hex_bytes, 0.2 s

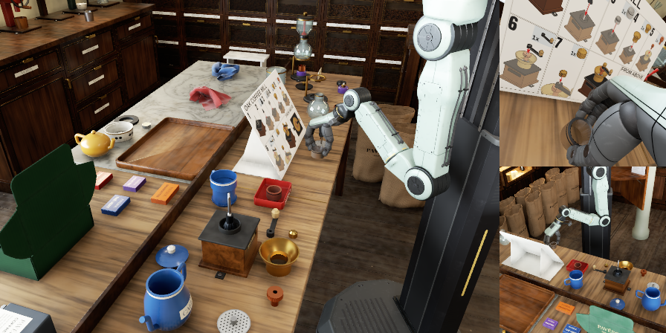R 256 745 1363, 0 100 0, -64 0 77, 43, tips 19 25 149, 31 87 150, 8 87 150, -13 51 67. Base. Camera 817, 0 52 86, 100 0 0

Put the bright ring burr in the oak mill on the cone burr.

7FF8036D4800800800C23800800800800800800800800800800800800800800800
